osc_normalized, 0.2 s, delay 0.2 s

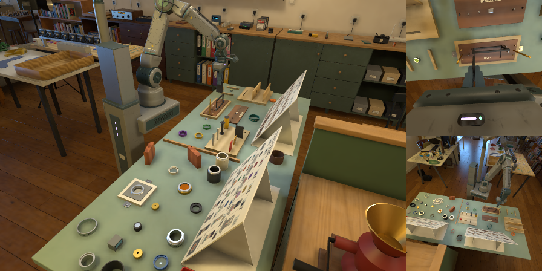R 316 -309 149, 0 -1 -100, -98 -20 0, 4. Base. Camera -871 -1046 680, 68 49 -54, 59 -81 2

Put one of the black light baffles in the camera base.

[-0.001, 0.000, -0.103, 0.000, 0.000, 0.000, 1.00, 0.000, 0.000, 0.000]
